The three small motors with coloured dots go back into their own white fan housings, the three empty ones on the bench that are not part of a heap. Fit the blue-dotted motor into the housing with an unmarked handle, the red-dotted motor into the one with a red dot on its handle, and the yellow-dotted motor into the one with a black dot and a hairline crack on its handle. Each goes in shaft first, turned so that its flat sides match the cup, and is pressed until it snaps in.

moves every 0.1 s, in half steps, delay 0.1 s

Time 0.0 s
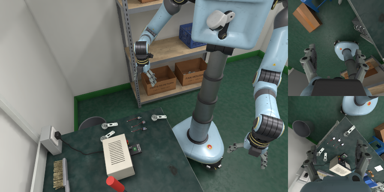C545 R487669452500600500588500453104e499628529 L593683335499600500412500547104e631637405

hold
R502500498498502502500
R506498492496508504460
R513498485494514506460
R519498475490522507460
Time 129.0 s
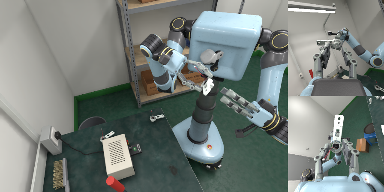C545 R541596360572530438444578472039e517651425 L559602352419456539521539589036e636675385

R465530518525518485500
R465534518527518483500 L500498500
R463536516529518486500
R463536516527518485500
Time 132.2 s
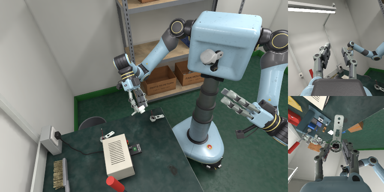C545 R483652385531572438561535571039e483668474 L559602351419455539521539589036e636675385

R477522513513518491500
R467534518517526489500
R463538520519530489500
R461536518519530489500
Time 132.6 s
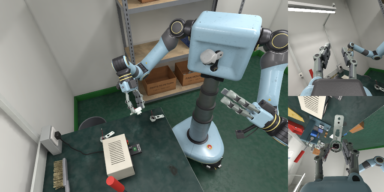C545 R478658388527576441573524564039e482667477 L559602351419456539521539589036e636675385

R463536518519530489500
R463538520519530489500
R461538520519530489500
R461536520517532489500
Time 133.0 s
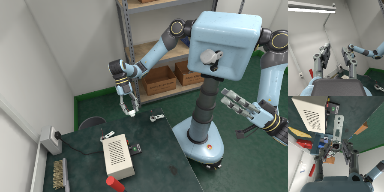C545 R469666392521582447587508548039e481667481 L559602351419456539521539589036e636675385

R463536520517532491500
R463536520517532491500
R463536520517532491500
R463538520516532493500
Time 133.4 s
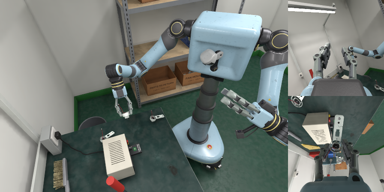C545 R459676397515588454597495522039e480667485 L559602351419456539521539589036e636675385

R463538520516532493500
R463536520516532493500
R461536520516532495500
R461536518516532495500
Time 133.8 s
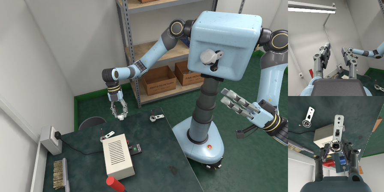C545 R451684401510592462599488497039e480667485 L559602351419456539521539589036e636675385

R463536518516534495500
R463536520514534495500
R461538520514534497500
R461538520514534497500
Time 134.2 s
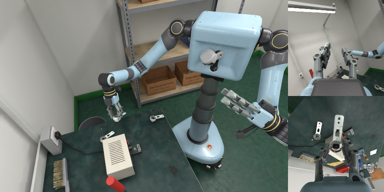C545 R442693405506596471594486470039e480667484 L559602351419456539521539589036e636675385

R463536520514534497500
R461536520514534499500
R461536520514534499500 L502500502
R461536520514534501500
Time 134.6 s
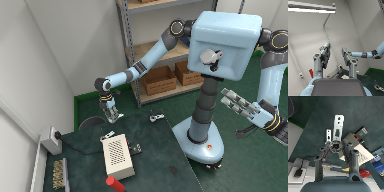C545 R433701410502598481583488446039e480667481 L559602352419456539521539589036e636675385

R463536520514534501500
R463538522514534501500
R461536520514534503500
R461536520514534503500
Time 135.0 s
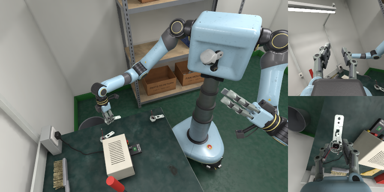C545 R425710414498600492566495425039e480665476 L559602352419456539521539589036e636675385

R461536520512534503500
R463538518512532503500
R467540516510528505500
R477540511508520504500
